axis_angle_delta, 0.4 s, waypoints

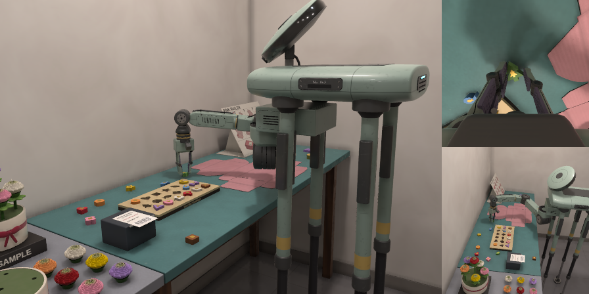R 737 -160 837, 0 0 -100, -57 -82 0, 32. Base. Camera -382 1212 1331, 54 -81 -22, -83 -55 -2

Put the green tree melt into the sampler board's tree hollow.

position: -1.3 3.6 4.8; rotation: -0.35 0.49 0.79 0.7; gripper: 2.8
base: 0.0 0.0 0.0
